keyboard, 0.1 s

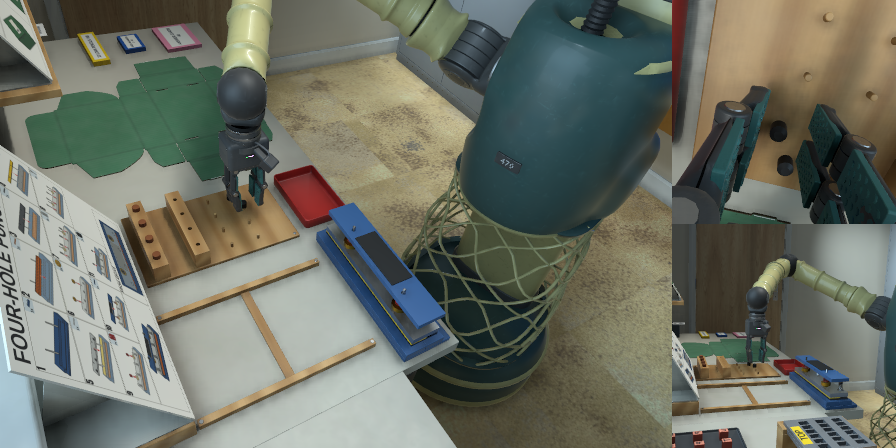R -110 702 771, 0 100 0, -86 0 -50, 34. Base. Camera 756, 8 70 71, 99 -11 0

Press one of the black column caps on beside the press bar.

> f6 x11
